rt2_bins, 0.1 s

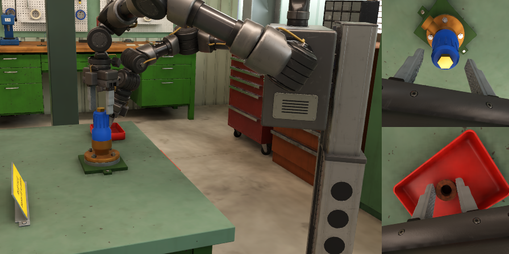R 715 -164 28, 39 6 -92, 15 -99 0, 35. L 619 129 183, 0 0 -100, -88 48 0, 69. Base. Camera 123 1381 499, 16 -95 -27, -98 -18 3

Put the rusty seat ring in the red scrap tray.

0 128 128 128 128 128 128 255 125 129 133 126 124 134 94 128 128 128
